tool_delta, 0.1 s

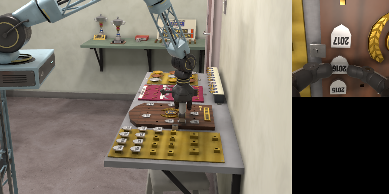R 165 624 1604, 1 100 6, 12 -6 99, 25, tips 0 -26 158, 30 125 157, 0 22 160, -30 121 160. Base. Camera 651, 0 30 95, 100 0 0

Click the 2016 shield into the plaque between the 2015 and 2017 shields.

R500499503500500500492t500506500i500500500m500496500r500504496 B500500500
